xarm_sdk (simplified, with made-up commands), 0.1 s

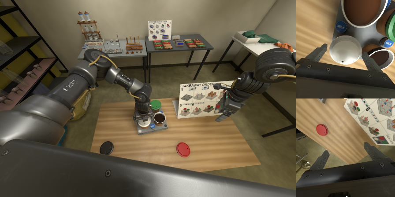R 451 -329 312, 0 0 -100, 94 -34 0, 110. L 420 86 119, 0 0 -100, 43 -90 0, 110. Base. Camera 124 11 778, 60 9 -80, 15 -99 0
right.set_servo_cartesian([450.5, -329.2, 311.6, -179.8, 0.0, 70.4])
right.set_gripper_position(850)
left.set_servo_cartesian([420.4, 85.9, 119.3, -179.8, -0.2, 25.6])
left.set_gripper_position(850)
base.move(0.0, 0.0, 0.0)

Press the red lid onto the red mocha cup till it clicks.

right.set_servo_cartesian([450.2, -329.1, 311.8, -179.8, 0.0, 70.4])
left.set_servo_cartesian([420.6, 85.8, 126.2, -179.9, -0.2, 25.7])
